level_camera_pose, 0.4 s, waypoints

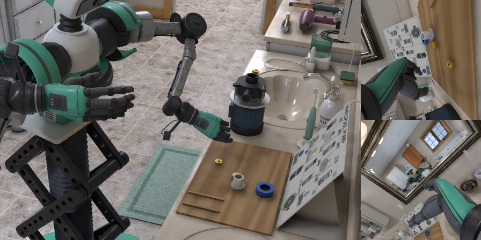R -127 493 963, 74 4 67, 67 -6 -74, 96, tips 15 -12 123, 21 106 124, 4 106 125, -13 107 122, -28 104 102. L 190 965 1516, 68 53 50, -58 -2 81, 24, tips 15 -20 124, 15 -73 125, 6 -44 74, -10 -40 66, -21 -39 59. Base. Camera 1077, 2 51 86, 100 -4 0
R468623491574504567567494426096t500500500i500500500m500500500r500500500l500500500 L547741629568553550442498581024t500500500i500500500m500500500r500500500l500500500 B500500500

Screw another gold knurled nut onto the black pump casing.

L542755622569544558435500576024i500500499
